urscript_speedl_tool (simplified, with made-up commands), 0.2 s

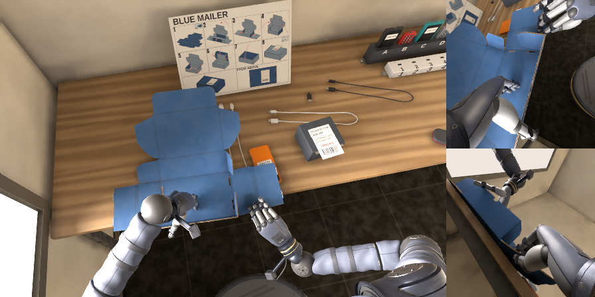R 86 955 268, -45 24 86, -46 -89 0, 0, tips 16 36 124, 22 50 125, 4 47 123, -12 44 120, -28 88 110. L -128 940 230, -16 96 -24, -53 -29 -80, 96, tips 15 13 122, 21 -106 124, 4 -106 125, -12 -107 122, -28 -103 103. Base. Camera 1777, -1 89 45, 100 1 0

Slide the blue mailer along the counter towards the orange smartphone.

right: speedl(in_tool([0.000, 0.000, 0.000, 0.00, 0.00, 0.00]), a=5)
right: rq_move(255)
right: set_thumb([0.000, 0.000, 0.000])
right: set_index([0.002, -0.004, -0.005])
right: set_middle([0.000, 0.000, 0.000])
right: set_ring([0.005, -0.008, -0.004])
right: set_little([0.000, 0.000, 0.000])
left: speedl(in_tool([0.000, 0.000, 0.000, 0.00, 0.00, 0.00]), a=5)
left: rq_move(0)
left: set_thumb([0.002, -0.001, 0.006])
left: set_index([0.000, 0.000, 0.000])
left: set_middle([0.000, 0.000, 0.000])
left: set_ring([0.000, 0.000, 0.000])
left: set_little([0.000, 0.000, 0.000])
set_base([0.000, 0.000, 0.00])
